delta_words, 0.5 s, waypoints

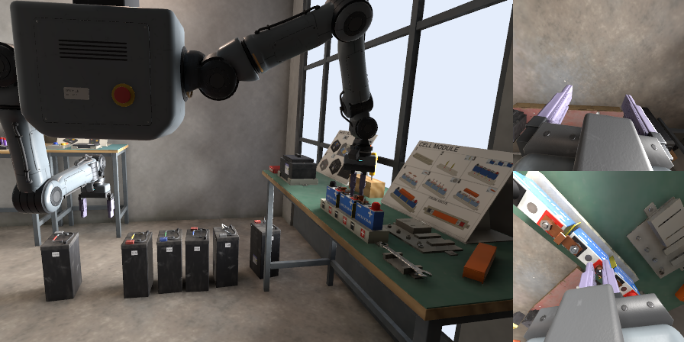R 335 243 970, 0 100 0, 93 0 -36, 16. L -629 424 1188, 0 100 0, 100 0 6, 94. Base. Camera 1175, 1 19 98, 100 -3 0

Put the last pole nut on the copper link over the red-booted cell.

R right 7 up 23 near 9 tipaway 0 close 1 L right 0 B501500500
